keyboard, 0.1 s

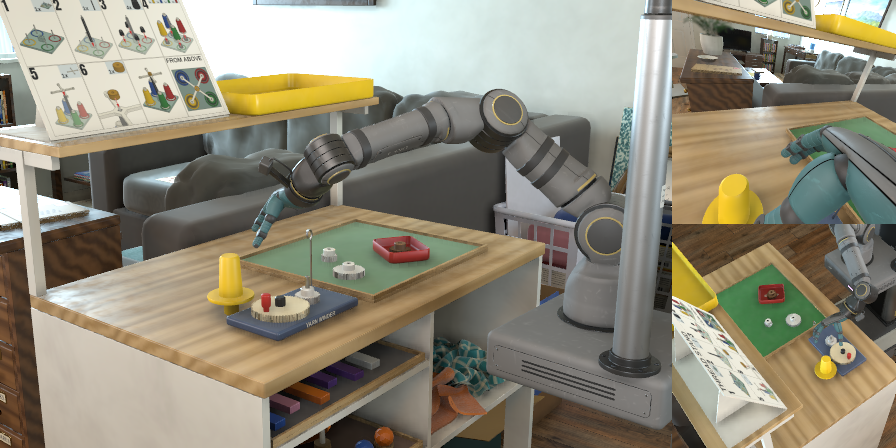R -134 393 1394, -56 83 -3, -6 0 100, 76, tips 12 -5 104, 18 83 106, 4 85 105. Camera 533, 0 26 97, 100 1 0

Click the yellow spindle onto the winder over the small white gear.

> a5 f6 x21 index 0 -2 0 middle 0 -3 0
